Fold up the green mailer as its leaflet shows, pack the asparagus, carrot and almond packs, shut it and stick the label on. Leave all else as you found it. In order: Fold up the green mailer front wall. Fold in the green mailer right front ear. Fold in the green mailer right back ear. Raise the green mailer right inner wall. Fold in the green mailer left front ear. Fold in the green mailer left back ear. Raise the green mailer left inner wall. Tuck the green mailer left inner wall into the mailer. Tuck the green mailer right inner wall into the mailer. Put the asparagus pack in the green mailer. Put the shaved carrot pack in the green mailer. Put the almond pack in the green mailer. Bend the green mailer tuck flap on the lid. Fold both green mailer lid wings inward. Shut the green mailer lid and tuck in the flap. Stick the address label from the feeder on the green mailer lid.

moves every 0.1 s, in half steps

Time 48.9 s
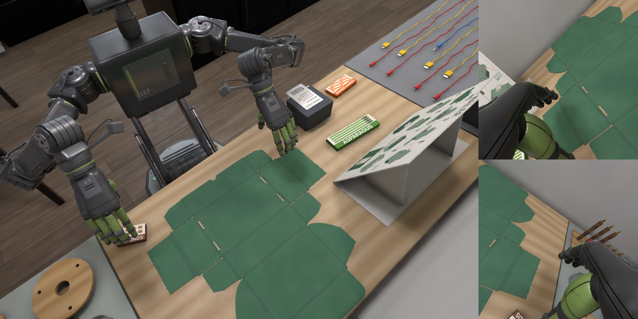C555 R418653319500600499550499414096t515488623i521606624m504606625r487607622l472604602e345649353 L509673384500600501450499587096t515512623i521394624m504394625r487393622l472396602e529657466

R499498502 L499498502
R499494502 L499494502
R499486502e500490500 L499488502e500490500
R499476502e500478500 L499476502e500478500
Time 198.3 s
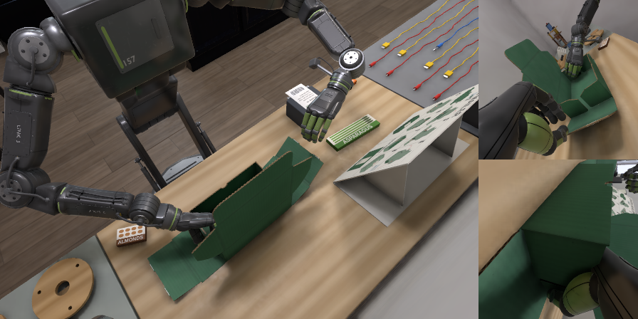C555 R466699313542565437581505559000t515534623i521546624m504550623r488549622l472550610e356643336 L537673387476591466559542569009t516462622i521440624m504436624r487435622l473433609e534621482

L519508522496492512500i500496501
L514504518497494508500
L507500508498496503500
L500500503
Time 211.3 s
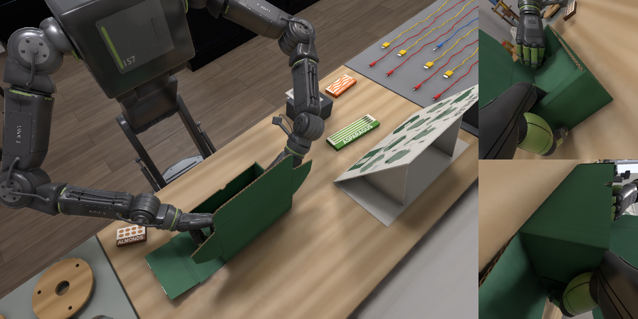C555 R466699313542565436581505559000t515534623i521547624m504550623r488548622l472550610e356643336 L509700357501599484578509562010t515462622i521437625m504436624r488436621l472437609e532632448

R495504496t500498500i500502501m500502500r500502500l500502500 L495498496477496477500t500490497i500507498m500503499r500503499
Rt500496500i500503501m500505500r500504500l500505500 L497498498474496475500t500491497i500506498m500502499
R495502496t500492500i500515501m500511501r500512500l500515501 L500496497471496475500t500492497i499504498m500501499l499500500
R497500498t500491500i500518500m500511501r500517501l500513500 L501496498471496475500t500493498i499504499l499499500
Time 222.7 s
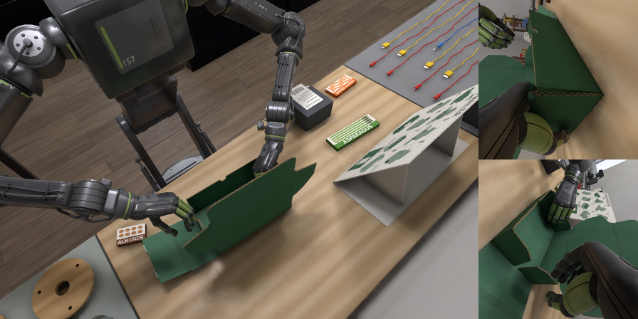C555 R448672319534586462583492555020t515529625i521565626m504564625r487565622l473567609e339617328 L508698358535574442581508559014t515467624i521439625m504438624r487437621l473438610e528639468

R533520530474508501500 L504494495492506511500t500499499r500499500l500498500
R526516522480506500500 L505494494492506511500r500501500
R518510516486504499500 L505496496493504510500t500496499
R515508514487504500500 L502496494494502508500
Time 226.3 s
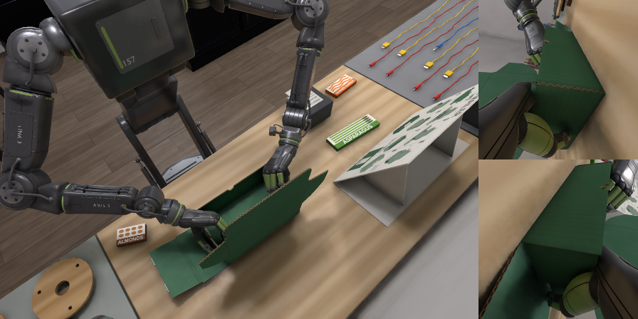C555 R466699314533568434587505549020t515529625i521565626m504564625r487565622l473567609e358642335 L514698353521573435581525553015t516469624i520438625m504438625r488438621l472437610e539614447

Rt500501500i500496500m500497500r500496500l500497500 Lt498493498i501502500m500499500r500499500l500503499
Ri500494500m500495500r500495500l500495500 L499502504t499499500i501503501m500499501r500498501
Rr500495500l500495500 Lt499500500l500501500
Ri500494500m500495500r500495500l500495500 Lt500493498i500501499m500501500
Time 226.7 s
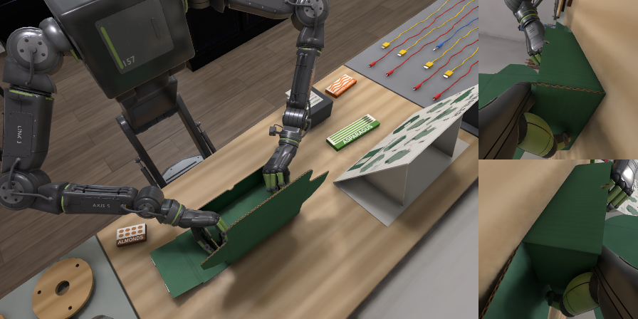C555 R466699314533568434587505549015t515530625i521559626m504559625r487560622l473562609e358642335 L514698353520572434581526553018t515471625i521440626m504437625r488436621l472438609e539614447

Ri500494500m500495500r500495500l500495500 Lt501484496i499504498m500503499r500501500l500501500
Ri500494500m500495500r500495500l500495500 Lt502477492i499508496m500505498r500502499
Ri500494500m500495500r500495500l500495500 Lt502478493
Rm500495500r500495500l500495500 Lr500502500l501502499
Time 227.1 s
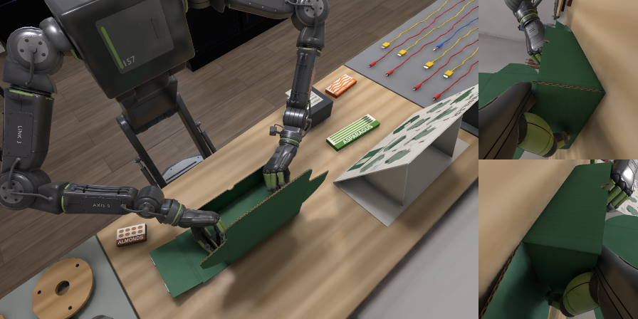C555 R466699314533568434587505549008t515530625i521553626m504553625r487554622l472556609e358642335 L514698354521572434581525553010t516468624i521443624m504441624r488438621l472437610e539614447

Rt501508498i500496498m500500499r500494500l500494500 Li500504499r500501500l500503499
Rt501515495i500494496m500499498
Rt502521493i499492496m500498498 Lr500501500l500502500
R499502502498500499500t502518494r501495498 Lt501480493
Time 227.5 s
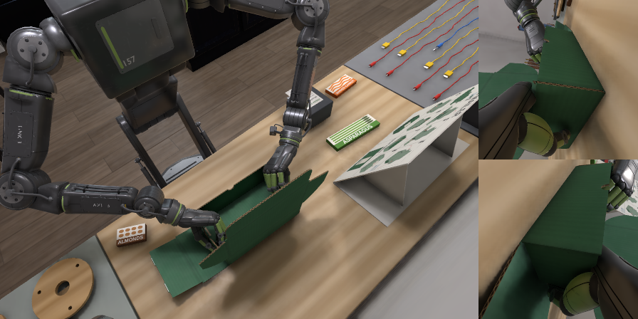C555 R466699314533568434587505549000t515536623i520549624m504552624r487552623l472551609e358642335 L514698354521573434581525553010t516467624i521444624m504441624r488439621l473437609e539614447

R499504502495500496500i499492497r501494497l500499500 L498502503l500503500
R496506502492500494500i500491496m500497499r501493497l501498499 Lr500501500
R494508501491500496500 L499504504
R494510501492500497500 Ll500504499
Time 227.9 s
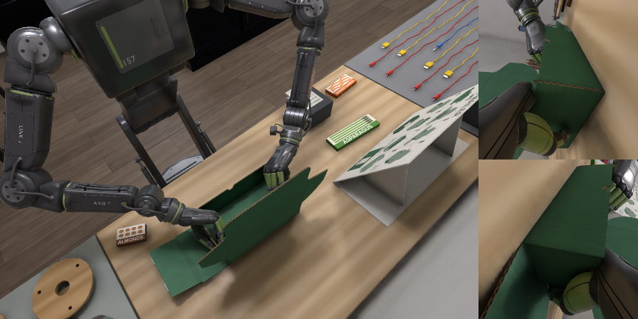C555 R466699314534565432587505549000t515536623i521549624m504551624r487551623l473550609e357644337 L514697354521572434581525553008t515466624i521444624m504441624r487439621l473437610e539614448

L499504502r500502500
Lt502481493i500504499m500502500l500505499
Rl499500500
Li500503499r500502499
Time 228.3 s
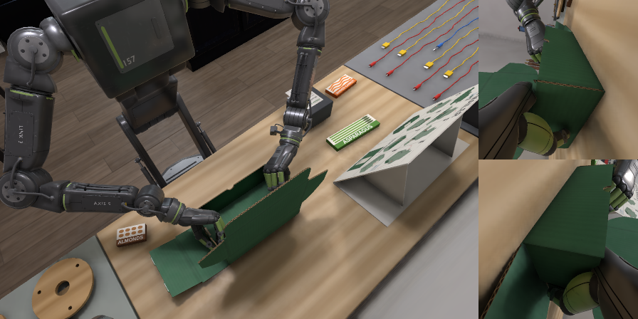C555 R466699314534565432587505549000t515536623i521549624m504551624r486551623l472550609e357644336 L514697354520572434581525553008t516466624i521445624m504442624r487440621l473437610e539613447

L499510502
L499516502t502482494
L498522503i500501500
L498528503
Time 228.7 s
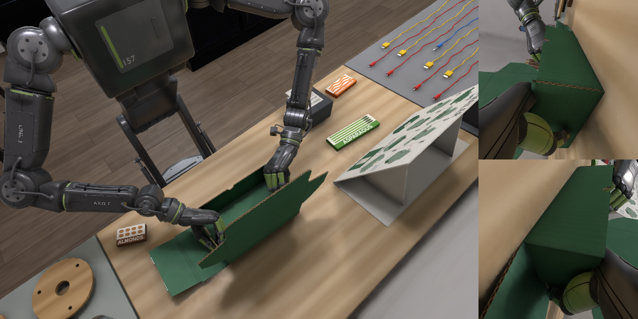C555 R466699315534566433587506549000t516536623i521549624m504551624r487550623l472550609e357644336 L514698354519572434581526553007t516466624i521445624m504442624r487440621l473437610e539614446

L499528504t501483494i500503499l500504499
hold
Rt500516494r502494497l501499500 Ll500504499
Ll500503499
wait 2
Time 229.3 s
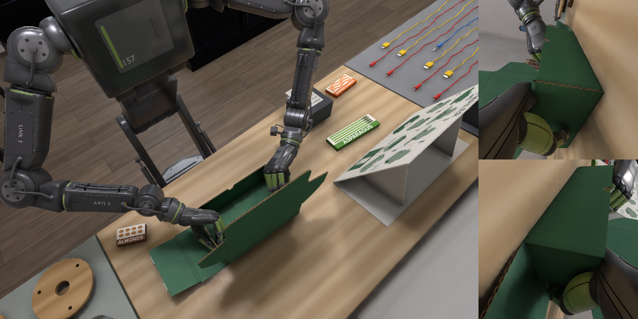C555 R466699315534566432587506549000t516536623i521549624m504551624r487550622l472550609e357644336 L514698354519573434581527553007t515466624i521446624m504443624r487440621l473436609e539613446

R498510499495498496500t500519493i499490496m500497498 Ll500502500
R500510497498498499500t501523490i499488494m500495497r501493497
R501510496501498498500t501524490
R501510496503498500500t501525490i497486494m501495498
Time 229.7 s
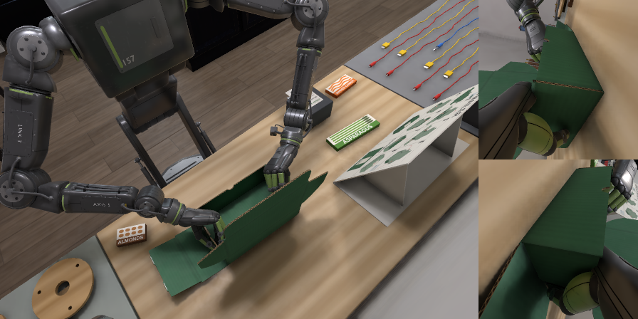C555 R467699315534567434586505550000t516535624i526547624m504549623r487549622l473549609e358642335 L514698354519573434581527553006t515466624i521446624m504442624r487440621l473436610e539613446

R501510496506498502500i494488495 Ll500503499
R501510496508500503500t501526489
R502508491505500504500i499486493
R502508491505500504500 Ll500502500
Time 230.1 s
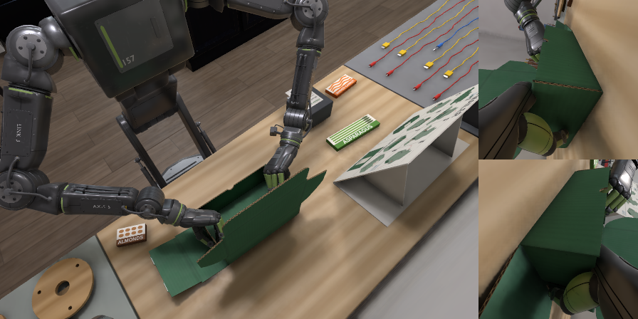C555 R467699315533571438586505552000t515536623i522548625m505549623r487549622l473549609e360640333 L514698354519573435581526553006t514466624i521446624m504442624r487440621l473436609e539614446

R502508491 L498524503t503484495
R498510493502500501500
R498512493
Ll500503499
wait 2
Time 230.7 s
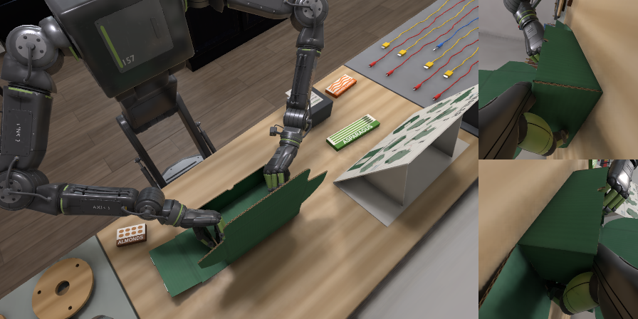C555 R467699315534571438585505552000t516536624i524547624m505549623r487548622l473549609e360639332 L514698354520573435580526553006t514466624i521446624m504442624r487440621l473436609e539614446

Ll500502500
Rt502526489
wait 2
R498508493t501514495i497492496m500499499r501498499 Lt503482494i499504499m500502499l500503499
R498506493t499500500i499500500m500499500r500499500 Li499504498
R499504492t500498500i500502500m500502500r500502500l500502500 Lt503481493
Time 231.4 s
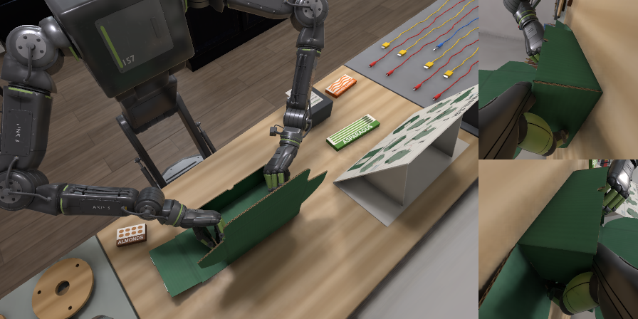C555 R467699315533571438585505552000t516535624i524548624m505549623r488548622l473549609e360639332 L514699354520573435580526553006t513466624i520446624m504443624r487440621l473436609e539614446

R500500493t500496500i501504500m500504500r500504500l499505500 Ll500502500
R502498494t500492500i503513501m500515502r500517501l499512500
R501496496t499492500i500517501m500513502r500513500l499515501 Lt503486495i500503499m500501499r500501500l500501500
R501494498t499497500i498517500r500508499l500511500 L499516504t501496499i500501500m500501500r500501500
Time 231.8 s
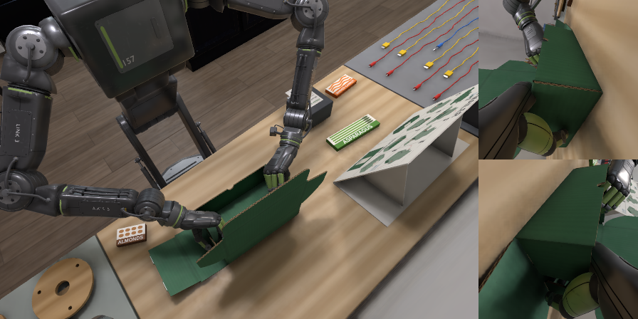C555 R467699314533572438586505552017t515527624i525557625m505561625r487561622l472560609e360638331 L514699354519573435580526553006t513465623i520446623m504443624r487439621l473435610e539614446

R499488502t500502500i496514499m499503500r500504499l500507500 L499512504t500501500i500499500m500499500r500499500l500499500
R494460508502498501500i496505500m499501500l501503500e492474484 L501506506t500504500i500497500m500497500r500497500l500497500
R489428514504498501500i498498501e484456475 L501502506t500504500i500496500m500496500r500496500
R482410514509500502500i500495501m500501500 L501500506l500497500
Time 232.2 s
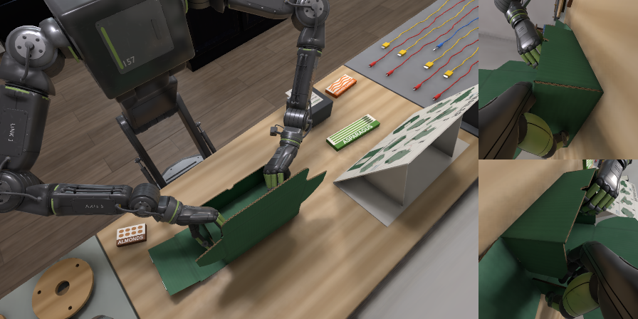C555 R466690315533573440585505552023t515529624i521569625m504564625r487565621l473567609e358633328 L514698353519573434581526553012t513469624i520443624m504440624r487437621l473433610e539614447

R474408511515498504500 L501502506i500497500m500497500l500499500
R467430500523496503500 Lt501501501i500496501m500497501
R462456487532494501500 Li500495502
R461470478534494501500e472448491 Lm500498501
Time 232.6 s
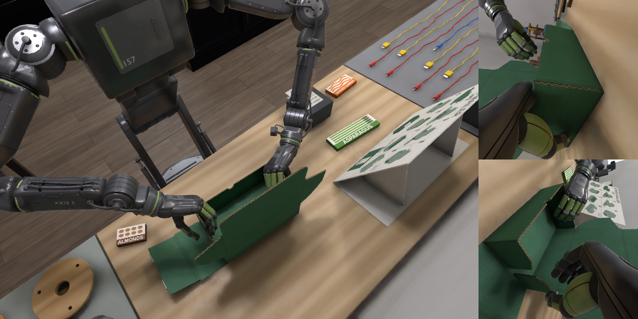C555 R459676316533582454583497555021t515529624i521565625m504564625r487565621l473567609e351618323 L514698354520572433581526552018t514471624i520438625m504436625r487435621l473432610e539614447

R464472475533496500500e472472501 Lt501500500i501497501l499501500
R463472477533496500500e475488506
R460468477534494501500e480494507
R458470476537492501500e485498506
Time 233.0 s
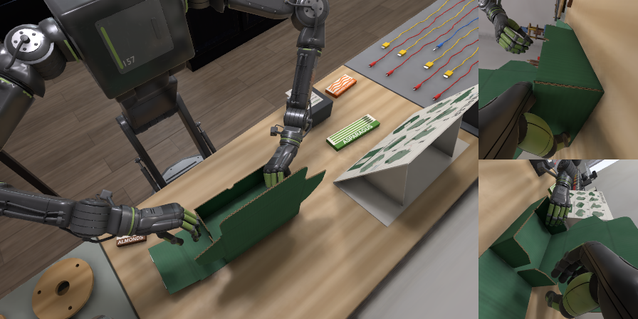C555 R450670311534591477581484556021t515529624i521565625m504564625r487565621l473567609e345614324 L514698354520572433581526552020t515471624i521435626m504435625r487435621l472433610e539614447

R453478472538494499500
R446492469538500496500
R435518463535506494500
R424542458530510493500
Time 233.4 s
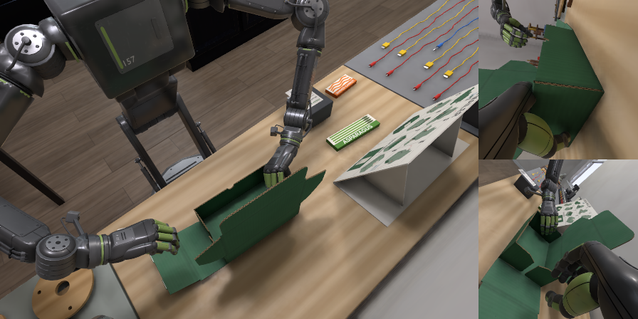C555 R438669304537593504580466549021t515529624i521565625m504564625r487565621l473567609e341616326 L514698354520572433581526552020t515471624i521435626m504435625r487435621l472433610e539614447

R423558456525514494500
R430562460520516493500
R441556465516514495500
R457540475512510497500
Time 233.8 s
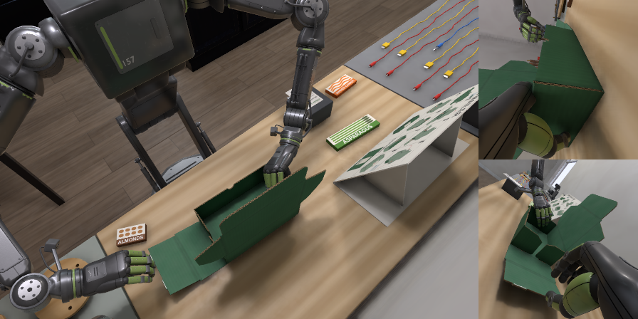C555 R423682295543589515582454534021t515529624i521565625m504564625r487565621l473567609e340622330 L514698354520572433581526552020t515471624i521435626m504435625r487435621l472433610e539614447

R478518489
R494504501500502500500
hold
hold
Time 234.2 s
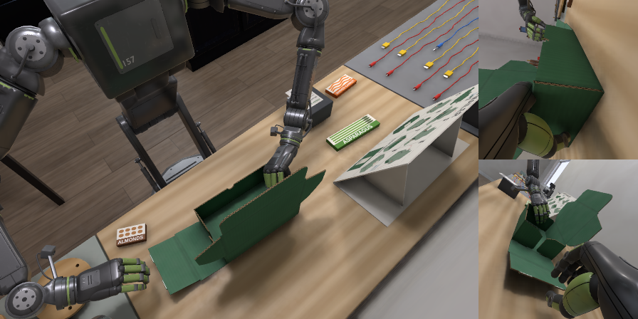C555 R420685294545588516583453531021t515529624i521565625m504564625r487565621l473567609e340624330 L514698354520572433581526552020t515471624i521435626m504435625r487435621l472433610e539614447

hold
hold
R502496501
hold
hold
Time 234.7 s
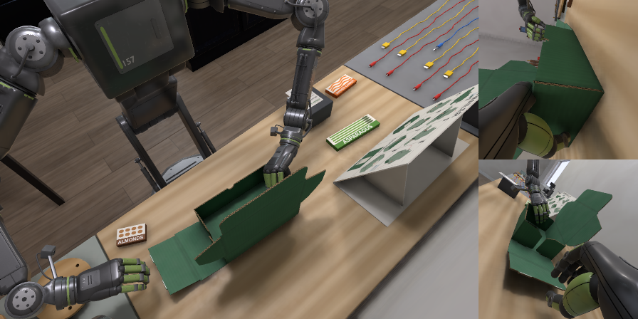C555 R420684294544588516583453531021t515529624i521565625m504564625r487565621l473567609e340624330 L514698354520572433581526552020t515471624i521435626m504435625r487435621l472433610e539614447

R501530508e511530508 L503502500503500492500
R502558517500502500500 L505500496508498486500
R509558522 L506500492510498480500
R515542519500502500500e515534514 L503502490510498480500
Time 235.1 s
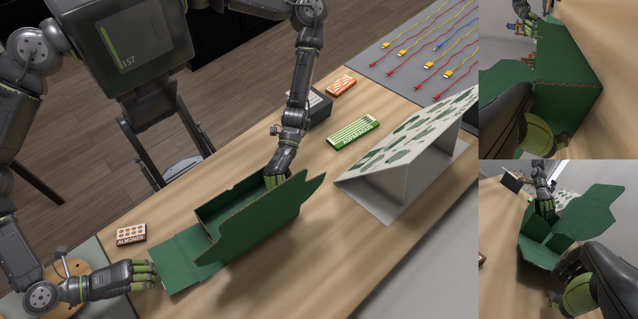C555 R422695297545588516583453530021t515529624i521564625m504564625r487565621l473567609e343630333 L515698352528573438583514554020t515471624i521435626m504435625r487435621l472433610e539615449

R523516520500498500500e511522508 L498504493510500483500
R526480519500494500500e504500498 L501502498509500484500t500499500i500502500m500501500r500501500l500503500
R530456517500490500500 L505500504507498488500t501499500i500506500m500505500r500505500l500506500e474558531
R530452517500490500500i500505502m500501501 Ll500506500
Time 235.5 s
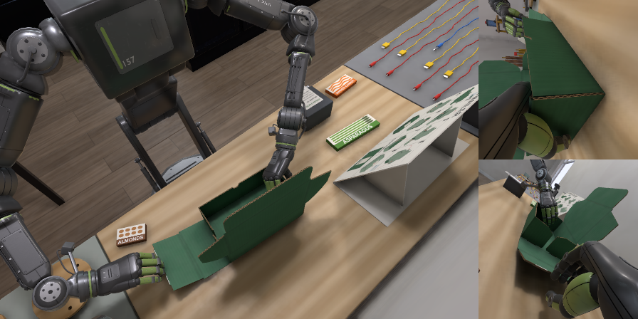C555 R427691300544588518581453534018t515529624i521561624m504563624r487565621l473567609e344632333 L516699352536574444583502556020t514474625i521439626m504438625r487438621l472437610e534629457

R531452516500490500500 Li500506500m500505500r500505500l500507500
R531452516500488500500i500507502m500503501r500501500l500501500 L498498499i500506500m500505500r500505500l500507500
R532454517500488500500i500508502 Li500506500m500505500r500505500l500507499
R534458518500486500500t500499500i500509502m500504501 Li500507500m500505500r500505500l501506499
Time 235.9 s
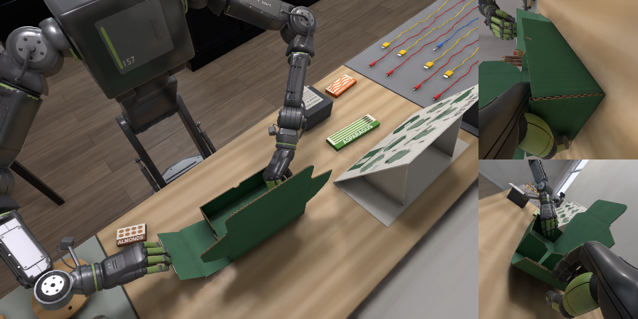C555 R433681303542588522578453540020t515529624i521562625m504565625r487566622l473568609e345629330 L516699352536574444583502556015t514475625i521446626m504444625r487444622l472445609e534630457

R535462519500484500500t500498501i500510502m500505501r500502500l500502500 Lm500505500r500505500
R540464520500484500500t500499500i500509501r500501500l500501500 Lt501494499i500502499m500501500r500507500l500504500
R539470522500488500500t500496500i500511500m500506500r500504500l500504500 Lt502486497i499505498m500501499
R534478521500494500500t500499500i500507500m500502500r500501500l500501500 Lt503475492i499509495m501503497
